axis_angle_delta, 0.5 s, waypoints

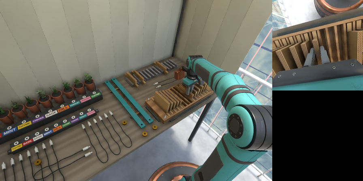R 535 -218 61, -12 -4 -99, -23 97 -1, 19. Base. Camera -26 397 805, 66 -27 -70, -36 -93 3

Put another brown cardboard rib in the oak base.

position: 2.4 2.7 6.6; rotation: 0.25 -0.97 0.00 0.7
base: 0.0 0.0 0.0
